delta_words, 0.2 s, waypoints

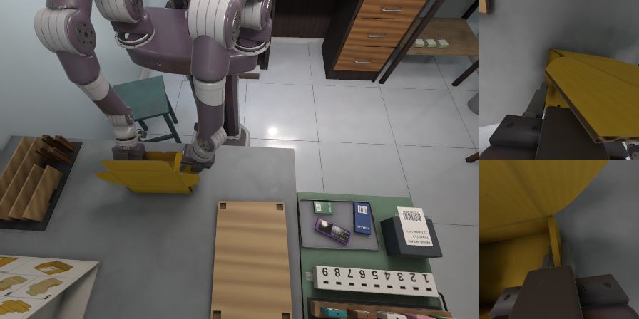R -394 772 322, -1 80 -60, -100 0 2, 14. L -182 723 332, -45 89 1, -89 -45 1, 45. Base. Camera 799, -1 89 45, 100 1 0

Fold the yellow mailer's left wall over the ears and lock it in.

R left 1 down 2 tipnear 1 close 3 L left 8 down 8 near 2 tipright 9 close 7 B500500500
